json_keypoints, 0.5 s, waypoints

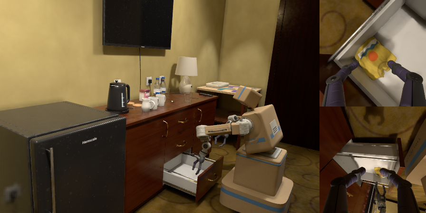R 447 -165 364, 26 51 -82, -97 14 -22, 33, tips 0 -25 146, 0 25 147. L 449 291 256, 22 28 -93, 73 -68 -4, 70, tips 0 44 146, 0 -43 147. Base. Camera -396 2066 1232, 56 -80 -22, -81 -58 5
{"right": {"points": [415.7, -226.6, 462.8, 472.6, -169.1, 370.3, 421.5, -161.6, 358.6], "thumb": [0.0, -25.0, 145.7], "index": [0.0, 24.5, 146.7]}, "left": {"points": [422.9, 257.3, 368.0, 481.8, 260.4, 254.3, 416.5, 321.8, 257.5], "thumb": [0.0, 43.7, 146.2], "index": [0.0, -42.7, 146.9]}, "base": [0.0, 0.0, 0.000]}

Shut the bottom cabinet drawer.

{"right": {"points": [415.5, -226.7, 462.4, 472.4, -169.3, 369.9, 421.3, -161.8, 358.2]}, "left": {"points": [385.5, 272.7, 423.7, 428.9, 240.1, 307.6, 406.0, 326.8, 309.4], "index": [0.0, -43.4, 147.3]}}
